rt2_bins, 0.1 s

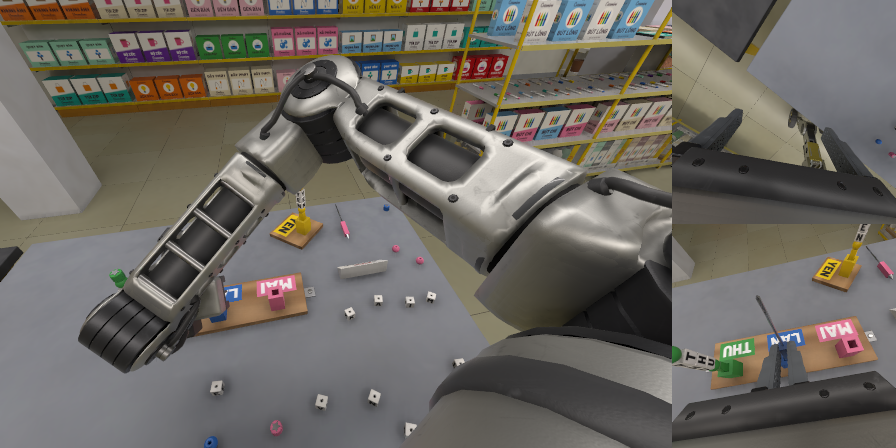R 472 -66 103, 64 -35 -69, -44 -90 5, 11. L 385 371 202, 0 0 -100, 0 -100 0, 110. Base. Camera 105 -53 498, 59 -48 -65, -63 -78 0

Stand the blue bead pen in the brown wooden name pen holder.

0 129 128 127 128 128 128 254 128 128 128 128 128 128 0 128 128 128
